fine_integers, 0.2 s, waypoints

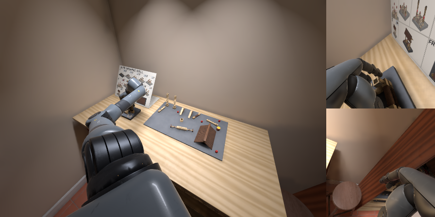R 540 -274 1139, 0 0 -100, 100 0 0, 96, tips 17 -13 122, 29 106 123, 6 107 125, -18 107 121. L 202 833 875, -3 -2 -100, 61 -79 0, 63, tips 17 7 124, 28 -100 125, 6 -44 75, -13 -41 66. Base. Head 60 39. Camera 93 75 1400, 39 67 -63, 87 -50 0
54021,-27438,113927,-22216,-22211,11,9600,1684,-1262,12196,2906,10595,12350,560,10687,12460,-1797,10678,12108,20212,83335,87459,29633,10025,-605,6295,1728,740,12361,2845,-10007,12509,560,-4404,7479,-1316,-4074,6621,0,0,0,10456,6823

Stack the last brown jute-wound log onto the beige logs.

54014,-27465,113927,-22215,-22210,3,9600,1683,-1259,12197,2905,10594,12351,560,10686,12460,-1797,10676,12109,20504,83144,91366,29699,9842,-607,6320,1752,707,12366,2810,-9930,12509,560,-4410,7416,-1335,-4072,6631,-1,2,-2,10450,6823
